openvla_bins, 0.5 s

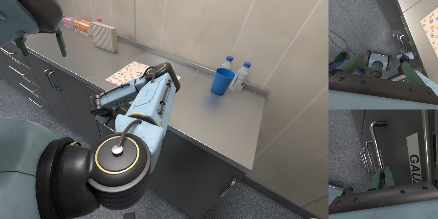R -272 43 825, -2 30 96, 52 -81 26, 10. L -431 -207 553, -12 73 67, 97 -6 24, 110. Camera 656, 12 -73 -67

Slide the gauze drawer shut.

131 125 132 128 128 128 14 128 128 128 128 128 128 255
